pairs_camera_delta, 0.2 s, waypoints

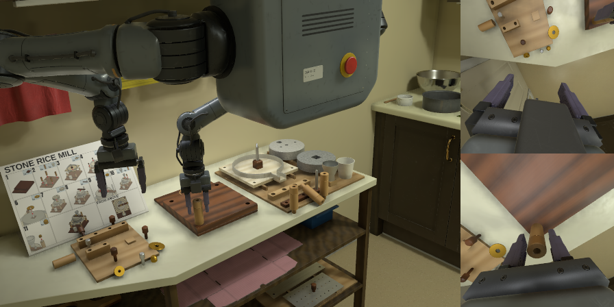R -105 179 1412, 7 92 38, 99 -11 10, 46. L -286 96 1161, 7 92 38, 99 -11 8, 94. Base. Camera 776, -6 -93 -37

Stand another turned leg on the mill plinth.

R: position x=-1 y=-30 z=-11 rotation rx=+0.0 ry=+0.0 rz=+0.2 | L: position x=+0 y=+0 z=+0 | base forward=+0 left=+0 turn_left=+0.0
